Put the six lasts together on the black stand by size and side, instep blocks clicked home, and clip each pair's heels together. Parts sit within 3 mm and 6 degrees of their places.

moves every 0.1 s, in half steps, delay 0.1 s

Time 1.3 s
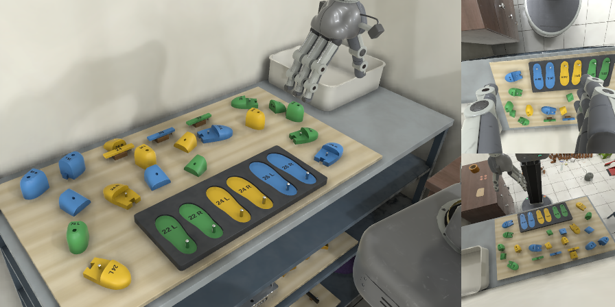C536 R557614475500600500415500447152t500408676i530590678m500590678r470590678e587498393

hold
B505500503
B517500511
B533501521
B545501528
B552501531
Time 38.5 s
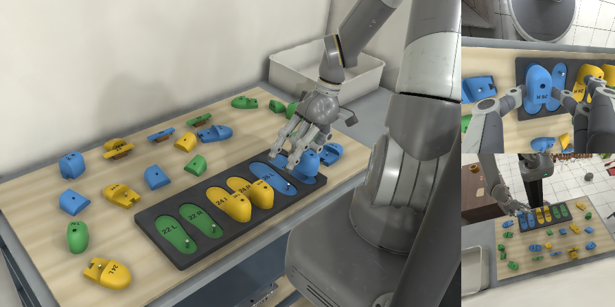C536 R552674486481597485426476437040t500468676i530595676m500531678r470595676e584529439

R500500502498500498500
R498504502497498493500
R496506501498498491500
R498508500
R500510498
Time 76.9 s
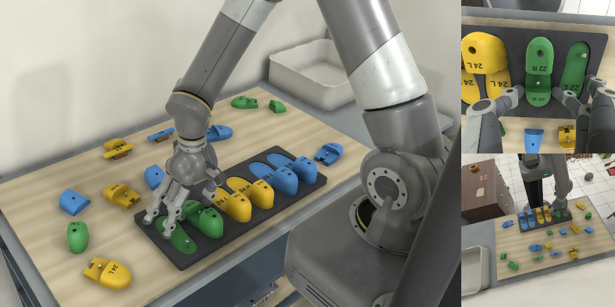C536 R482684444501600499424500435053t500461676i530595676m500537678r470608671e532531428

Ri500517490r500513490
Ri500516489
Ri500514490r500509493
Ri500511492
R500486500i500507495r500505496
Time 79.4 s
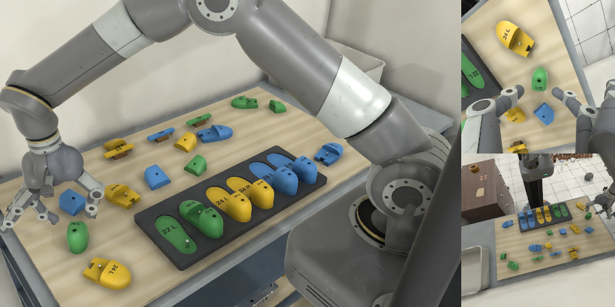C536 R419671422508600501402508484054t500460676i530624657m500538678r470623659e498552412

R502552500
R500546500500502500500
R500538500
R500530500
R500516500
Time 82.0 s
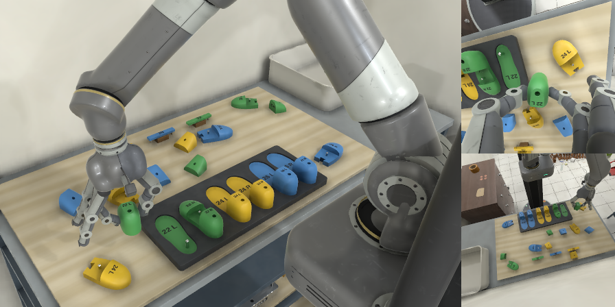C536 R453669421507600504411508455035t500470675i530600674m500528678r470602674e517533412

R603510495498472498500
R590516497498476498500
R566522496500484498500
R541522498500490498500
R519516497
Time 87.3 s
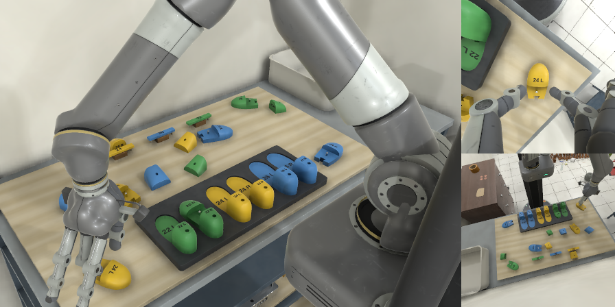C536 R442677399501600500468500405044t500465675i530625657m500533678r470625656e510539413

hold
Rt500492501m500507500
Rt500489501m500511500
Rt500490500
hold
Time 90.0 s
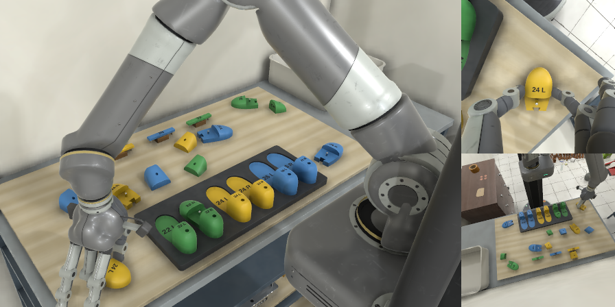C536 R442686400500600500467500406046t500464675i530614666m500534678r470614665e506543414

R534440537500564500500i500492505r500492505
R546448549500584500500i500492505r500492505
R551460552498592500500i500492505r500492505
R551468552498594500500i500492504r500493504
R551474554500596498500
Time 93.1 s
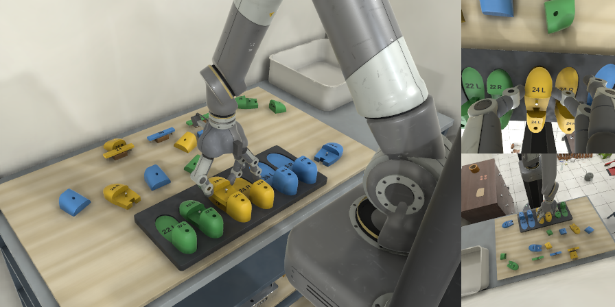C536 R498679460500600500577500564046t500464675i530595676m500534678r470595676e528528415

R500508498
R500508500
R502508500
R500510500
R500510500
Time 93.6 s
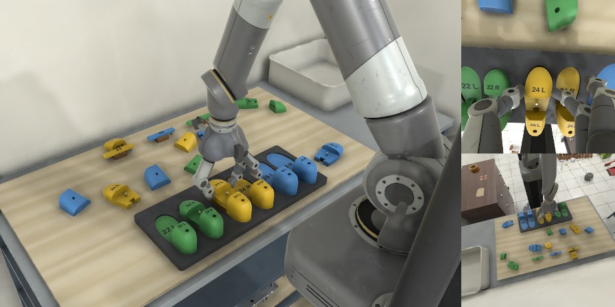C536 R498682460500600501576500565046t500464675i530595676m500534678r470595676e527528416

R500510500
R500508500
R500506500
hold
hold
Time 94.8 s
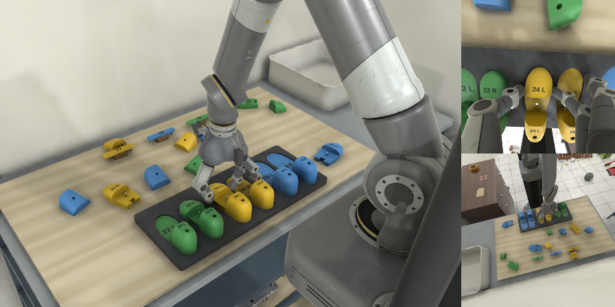C536 R498684460500600501576500565052t500461676i530595676m500537678r470595676e525530417

hold
Ri500510495m500502500r500510495
Ri500517491r500518490
Ri500517491r500523486
Ri500516489
Ri500514489r500512490
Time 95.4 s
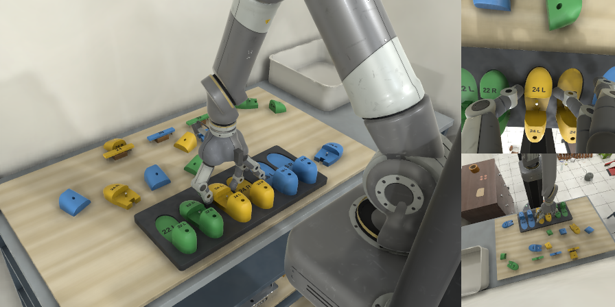C536 R498684460500600501576500565057t500459676i530611668m500539678r470614665e525530417

Ri500511491r500507494
R500488500t500494500m500506500r500505495
R500466500i500504497r500503497
R500446512500494500500
R499438538500480498500
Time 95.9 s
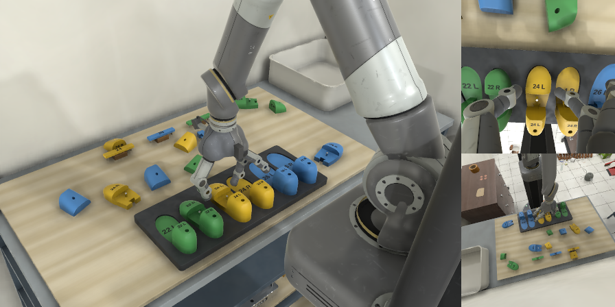C536 R498679460500600501576500565066t500455676i530624657m500544678r470623657e527528415

R497450571500464498500
R496472597500452498500r500501500
R495490611500444498500
R494500615502440498500
R494506615502440500500
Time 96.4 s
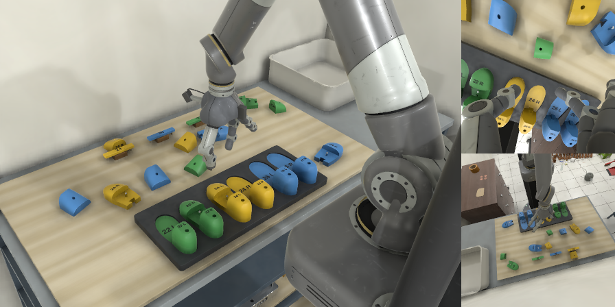C536 R497670483501600502543498590068t500453676i530625657m500545678r470626656e531528422

R494508615502442500500
R496512615504442501500
R494514615504442501500
R495516611504444501500
R496518607504446501500
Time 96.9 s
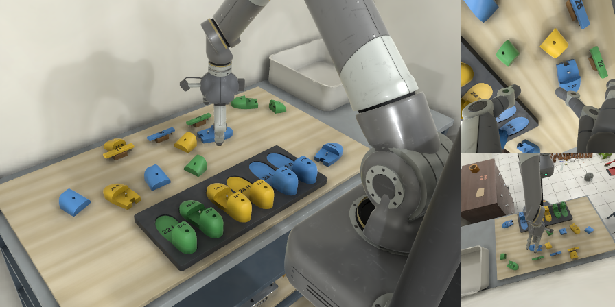C536 R495673515500600503488497599068t500453676i530625657m500545678r470625657e532541442

R497516593504452501500
R497512571504462503500
R498508544502476502500
R498502520502490500500
hold
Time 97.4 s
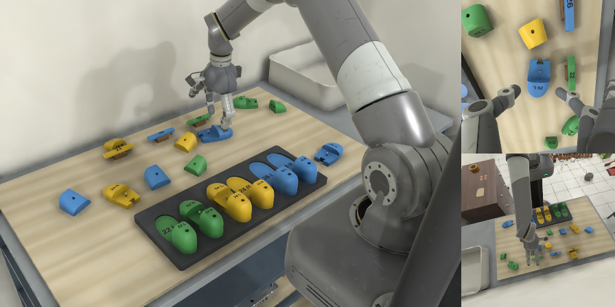C536 R494677534498600504454496589068t500453676i530625657m500545678r470625657e535555457

hold
hold
R500526500
R498550498
R498554498
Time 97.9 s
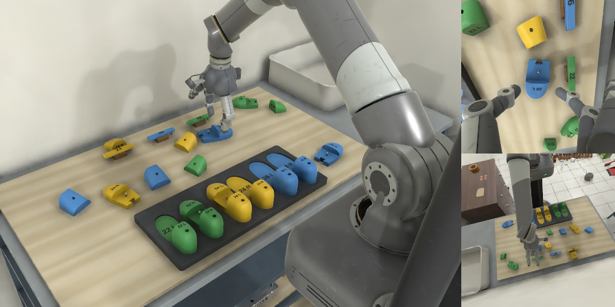C536 R494680534498600505454495589068t500453676i530625657m500545678r470625657e534556458

R500538500e504518513
R502520498
R502506500
hold
R498500500
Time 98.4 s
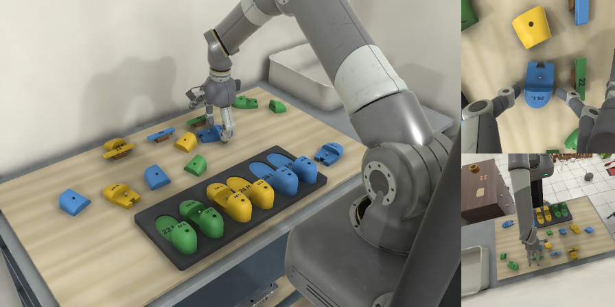C536 R494687534498600505454495589068t500453676i530625657m500545678r470625657e534561461

Rt500504500m500496500
Rt500512500m500488500
Rm500488500
Rt500512500m500488500
Rt500504499i500499501m500491498r500499501
Rt500516495i500494505m500471490r500496503
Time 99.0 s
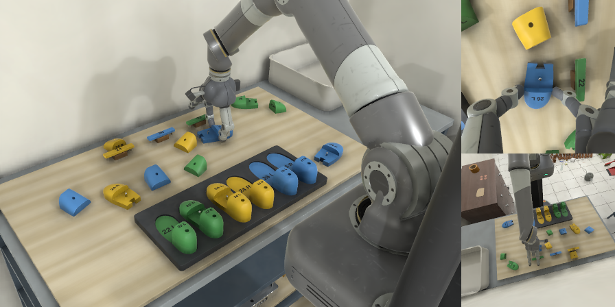C536 R494687534498600505454495589052t500462676i530625657m500538679r470625657e534561461

Rt500528490i500493506m500454480r500492506
Rt500532488i500492506m500452478r500492507
R500496500t500535488i500492506m500451478r500492506
R500474500i500492506r500492506
R503448496500498500500t500534488i500492505r500492506
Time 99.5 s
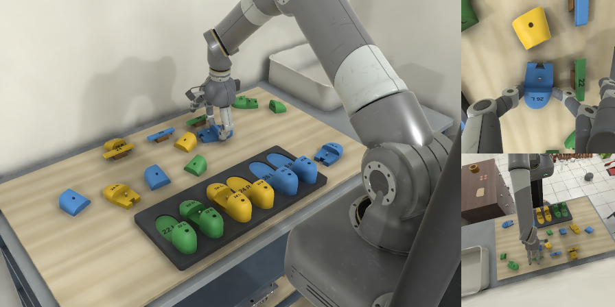C536 R494687534498600505454495589049t500462675i530615665m500535678r470615665e534561461

R512428482500482500500i500492505r500497502
R526422462500460500500i500492505
R539428444500440500500i500492505
R550442432500426500500i500492505
R553458425498418500500i500492504
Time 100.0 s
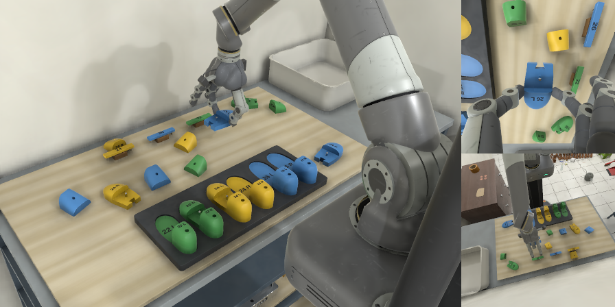C536 R500668525496600505427494568049t500463675i530603672m500535678r470605672e543546453

R553466423498414498500
R554474421498414498500
R556480421498414500500i500497501r500503498
R556488421498414500500
R556496421498414498500
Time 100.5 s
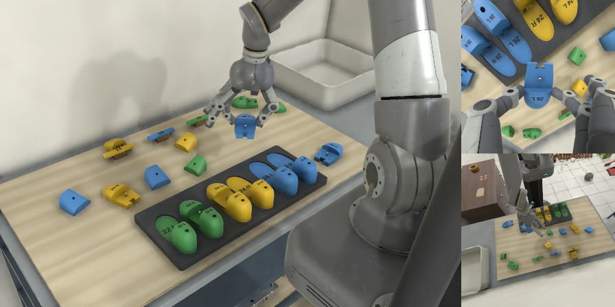C536 R515661504494600501400494493049t500463675i530595676m500535678r470605672e560530441

R551514422498414498500
R546534429498422500500
R531558457498452500500
R513574484498482500500
R501570496
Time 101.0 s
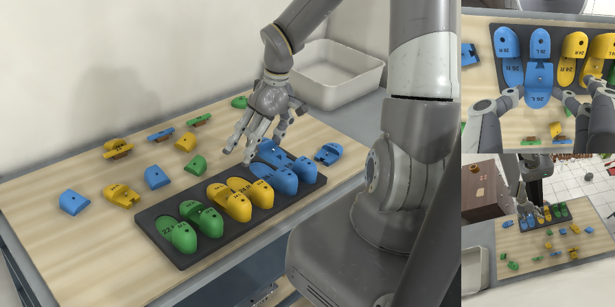C536 R526669487495600498424495436049t500463675i530594676m500535678r470605672e569526435

R500552500
R500526498
hold
hold
hold
hold
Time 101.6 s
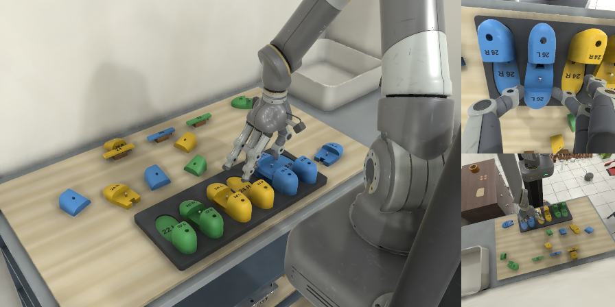C536 R526679487496600497424495436049t500463675i530594676m500535678r470605672e568531443

hold
R501500496500500498500
R503502493501502496500
R503506494
R500508498
R500510498
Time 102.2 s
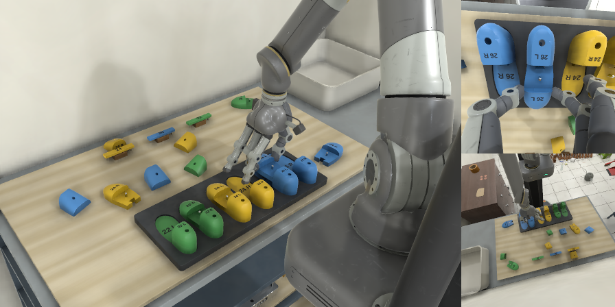C536 R527680486497600497423496436049t500463675i530594676m500535678r470605672e566531443

R500510500
R500508500
R500508500
R500510498
R500510500
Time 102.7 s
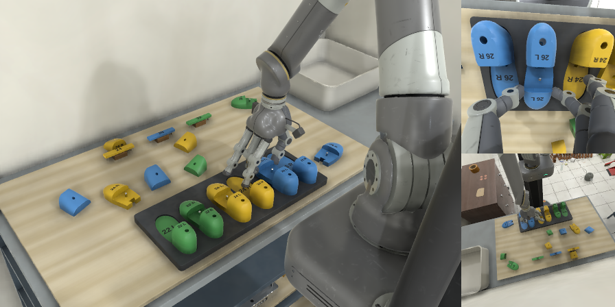C536 R527683486497600497423496436049t500463675i530594676m500535678r470605672e566533445

R500506500
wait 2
R500500500t500531490m500455482
Rt500514497m500478495r500501499
Rt500499500m500500501r500501500
Rt500498500m500501500
Rt500497500m500502500r500502499
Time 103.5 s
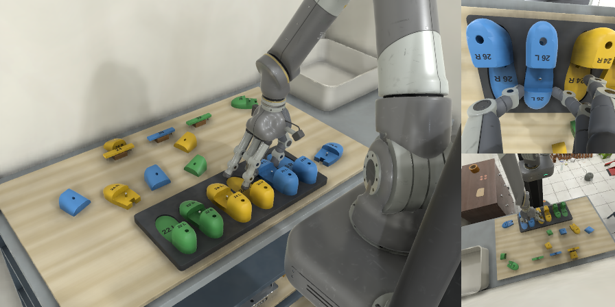C536 R527684486497600497423496436051t500462676i530594676m500536678r470603673e565533446

Rt500497500m500503499
Ri500502499
Rt500498500r500501500
Ri500514493r500509494
Ri500520489m500501500
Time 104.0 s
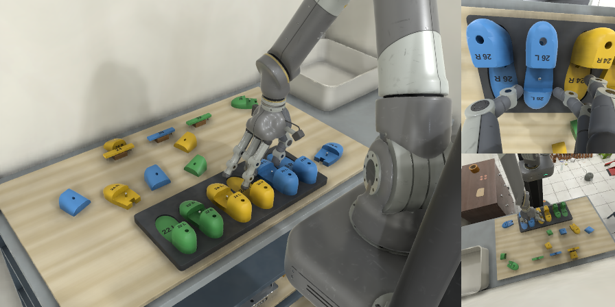C536 R527684486497600497423496436059t500458676i530596676m500540678r470606671e565533446

Ri500520488r500514489
Ri500516489
Ri500511491r500509493
Ri500507494r500509492
R500482500i500503497r500509492
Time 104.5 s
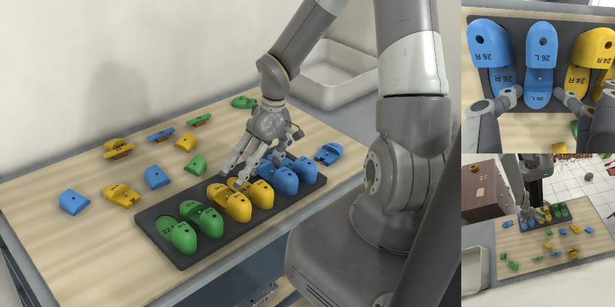C536 R527684486497600497423496436060t500458676i530621660m500540678r470618663e565533446

R502460500i500505496r500505496
R513442505500512500500r500505496
R530434512498528498500
R553446522496548497500i500501499
R573468532496568497500
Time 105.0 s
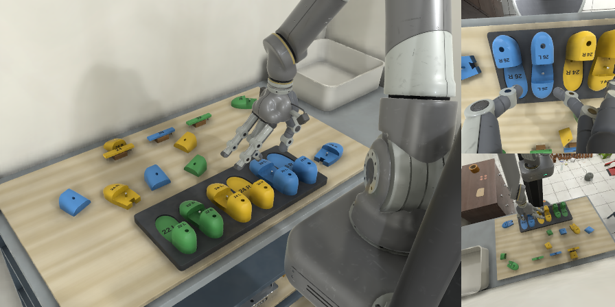C536 R531671488498600497414497448060t500458676i530625657m500540678r470624658e568527438

R584488538496578497500
R586498539494578497500
R586508539494578497500
R587514537494578497500
R581520536494574499500
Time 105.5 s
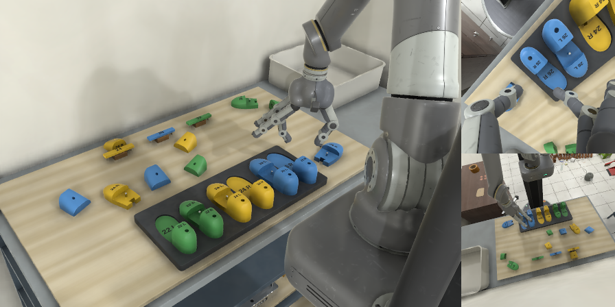C536 R554669498497600495402498519060t500458676i530625657m500540678r470623658e573527437

R575526533496570499500
R561530524498554500500
R540530516498534500500
R521522508500518500500
hold
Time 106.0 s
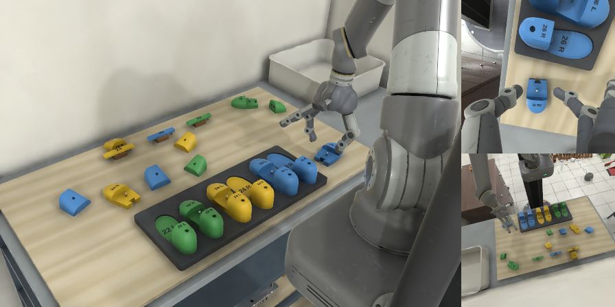C536 R570677505494600493424500565060t500457676i530625657m500540678r470623658e578533445

R502500500500500498500
hold
hold
R498520498
R498544498
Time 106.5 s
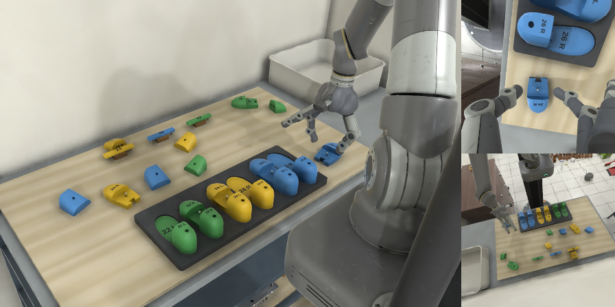C536 R571677506495600493425500566060t500457676i530625657m500540678r470623658e578533446

R500554500
R500546500
R500528498
hold
hold
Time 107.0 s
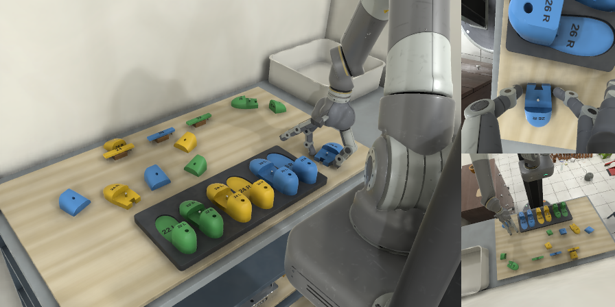C536 R571688505495600493425500566060t500457676i530625657m500540678r470623658e578539452

R500500500t500501500m500499500
Rt500510500m500490500
Rt500512500m500489500
Rt500512500m500489500
Rt500501500m500497500
Rt500514496i500496504m500475492r500499501
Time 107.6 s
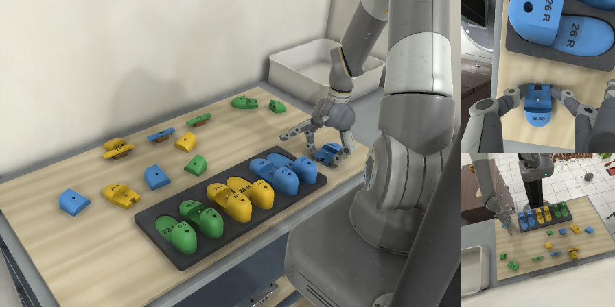C536 R571688505495600493425500566046t500465676i530625657m500534678r470623658e578539452

Rt500527490i500493506m500456481r500495504
Rt500535485i500493506m500448473r500492507
Ri500492506r500491507
Rt500537485i500492506m500447473r500492506
Ri500492506r500492506
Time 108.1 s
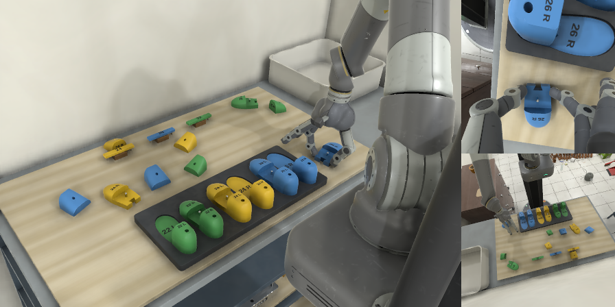C536 R571689505495600493425500566042t500466675i530616664m500532677r470615665e578539452

Ri500492505r500492505
Ri500492505
Ri500502498r500504497
Ri500518486r500516488
Rr500517487
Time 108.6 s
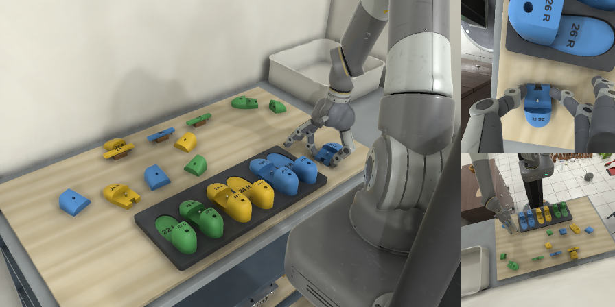C536 R571688505495600493425500566042t500466675i530609669m500532677r470609669e578539452

Ri500514489r500514488
hold
hold
hold
hold
hold
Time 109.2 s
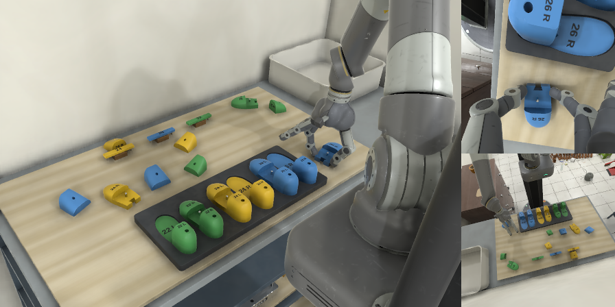C536 R571688505495600493425500566042t500466675i530626656m500532677r470626655e578539452

hold
R498474500500498500500
R494450497500492500500
R480436488502466500500
R462438476500436500500
R450444472500418500500
